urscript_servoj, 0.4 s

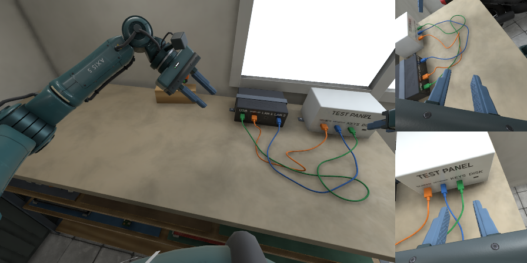R joints 60 60 -52 82 -118 59 17, 630 -431 134, 66 0 -75, 0 -100 0, 40. L joints 70 38 -50 90 -73 80 -83, 510 84 241, 2 -75 -66, -76 42 -50, 34. Torso joints 370. Base. Head 13 42. Camera 111 18 485, 73 16 -67, 22 -98 0
servoj([1.0404, 1.0498, -0.9037, 1.4234, -2.0605, 1.0315, 0.3052]) # right
rq_move(162) # right
servoj([1.2258, 0.6693, -0.8795, 1.5681, -1.2798, 1.3925, -1.4495]) # left
rq_move(176) # left
set_torso([0.370])
set_base([0.000, 0.000, 0.0000])
set_head([0.2200, 0.7332])

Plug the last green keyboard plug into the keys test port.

servoj([1.0444, 1.1159, -0.8815, 1.5194, -2.0298, 1.0810, 0.3345]) # right
servoj([1.2263, 0.6691, -0.8799, 1.5682, -1.2807, 1.3925, -1.4487]) # left
set_base([0.000, 0.000, -0.0001])
